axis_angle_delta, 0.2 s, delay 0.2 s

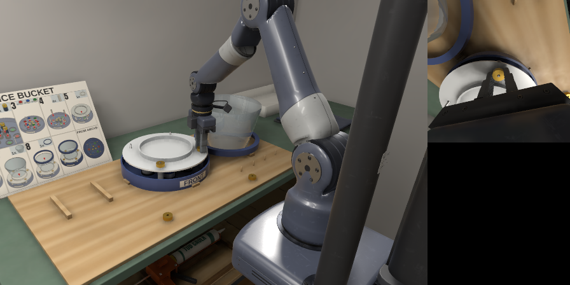R 529 -72 97, 0 0 -100, -96 28 0, 24. Base. Camera -206 607 583, 64 -64 -42, -69 -72 4

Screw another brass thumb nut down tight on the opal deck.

position: 0.0 0.0 0.0; rotation: -0.02 0.02 1.00 2.7; gripper: 0.0
base: 0.0 0.0 0.0
